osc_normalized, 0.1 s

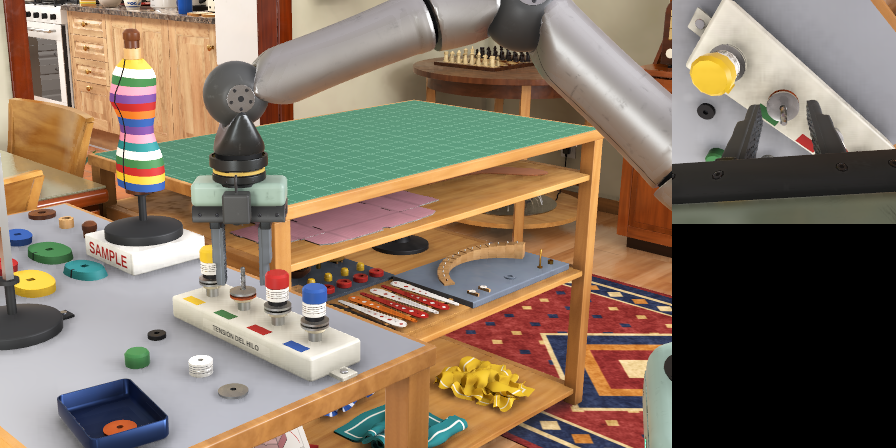R 628 71 76, 0 0 -100, -96 -26 0, 42. Base. Camera 207 1084 465, 27 -92 -29, -96 -28 0

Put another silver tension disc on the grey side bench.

[-0.001, -0.001, -0.021, 0.000, 0.000, 0.000, 0.24, 0.000, 0.000, 0.000]
